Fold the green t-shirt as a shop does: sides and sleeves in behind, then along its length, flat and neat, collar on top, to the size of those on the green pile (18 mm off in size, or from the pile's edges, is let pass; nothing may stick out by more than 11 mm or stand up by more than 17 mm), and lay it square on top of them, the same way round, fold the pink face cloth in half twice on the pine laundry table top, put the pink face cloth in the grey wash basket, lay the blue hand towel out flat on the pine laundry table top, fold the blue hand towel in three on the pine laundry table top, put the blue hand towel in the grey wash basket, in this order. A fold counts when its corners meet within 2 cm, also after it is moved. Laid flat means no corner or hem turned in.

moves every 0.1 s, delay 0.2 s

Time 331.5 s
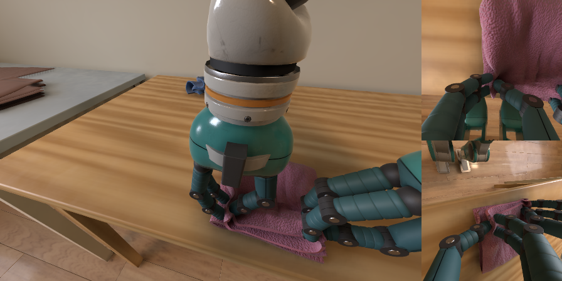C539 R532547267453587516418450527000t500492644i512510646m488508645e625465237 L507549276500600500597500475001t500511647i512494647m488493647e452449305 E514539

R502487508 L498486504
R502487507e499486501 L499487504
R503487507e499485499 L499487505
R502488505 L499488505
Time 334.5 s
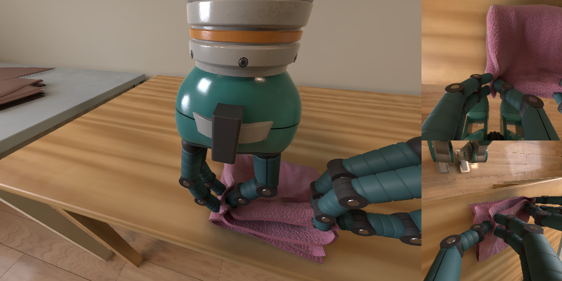C539 R532542267453587516418450527000t500492644i512510646m488508646e625460236 L505543275500600500597500475001t500511647i512494647m488493647e450444304 E514539

R499506495 L500507495
R499508495 L500508496
R500509496 L500510496e507504500
R500509497 L501510497
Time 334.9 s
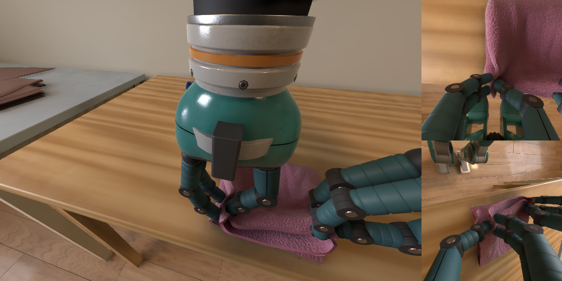C539 R532545264453587516418450527000t500492644i512510646m488508646e625463236 L505546273500600500597500475001t500511647i512494647m488493647e452446305 E514539

R500508498 L501509499
R501507499 L500508499
R501505500
Rt500508496
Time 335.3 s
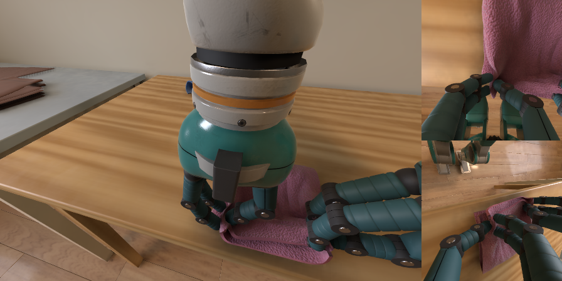C539 R532548264453587516418450528000t500492644i512510646m488508646e625466236 L505550272500600500597500475001t500511647i512494647m488493647e454448305 E514539

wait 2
Lt500488494i500507496m500508496
L498500501t500499497i500497498m500498498
L497500501t500511499i500485500m500486499
L497500501t500515499i500482500m500483499
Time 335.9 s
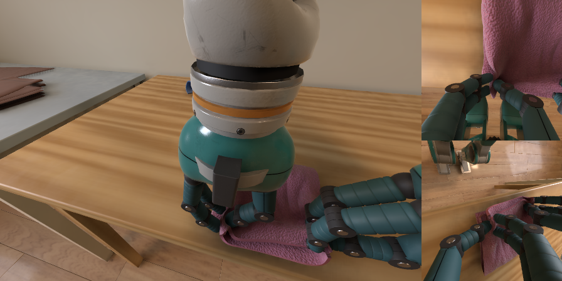C539 R532548264453587516418450527000t500492644i512510646m488508646e625466236 L505550272500600500597500475001t500511646i512494647m488493647e453448305 E514539

L497499501t500516500i500483500m500483500
L497499501t500508500i500491500m500491500
L497499500
L497500500
